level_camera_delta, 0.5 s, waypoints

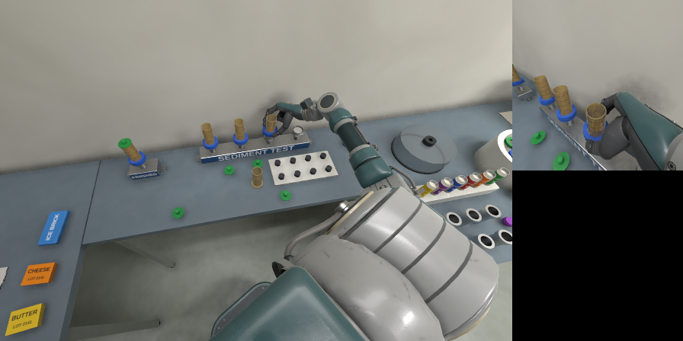R 49 591 555, -60 77 -23, -49 -12 86, 42, tips 13 15 124, 24 68 125, 6 76 125, -10 43 56, -22 42 51. Base. Head -38 58. Camera 709, 0 85 53, 100 0 0

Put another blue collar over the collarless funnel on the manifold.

R499504501500500500485t502517498i500497499m500486496r499499501l501499501 B500500500 E503498
